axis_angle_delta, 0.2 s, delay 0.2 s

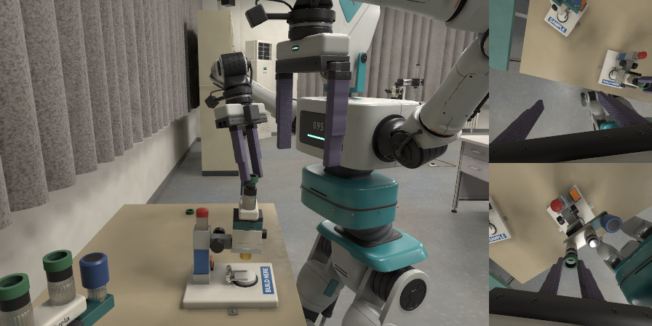R 379 69 1067, -8 26 -96, -92 -39 -3, 33. L 400 330 1178, 0 0 -100, 0 -100 0, 128. Base. Camera 694 785 1284, -37 -90 -24, -92 38 0

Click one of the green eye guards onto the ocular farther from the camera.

right position: 0.0 -0.1 -0.7; rotation: -0.04 0.04 1.00 0.5; gripper: 0.0
base: 0.0 0.0 0.0
